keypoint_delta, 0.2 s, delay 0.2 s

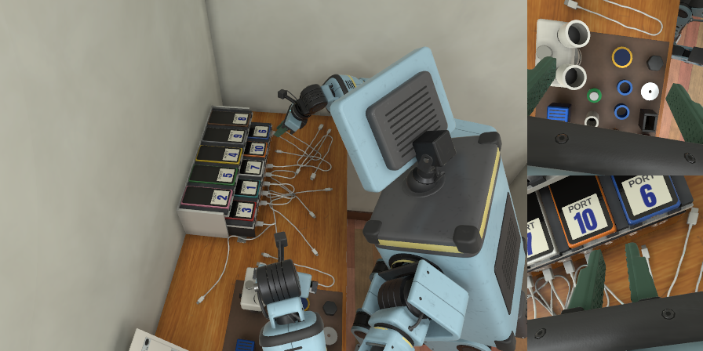R 12 962 968, -54 83 16, 29 0 96, 22. L 17 847 355, 10 91 40, 97 0 -24, 110. Base. Camera 1125, -4 78 62, 100 5 0

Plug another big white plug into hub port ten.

R519477578497499513511499518 L500500500 B500500500
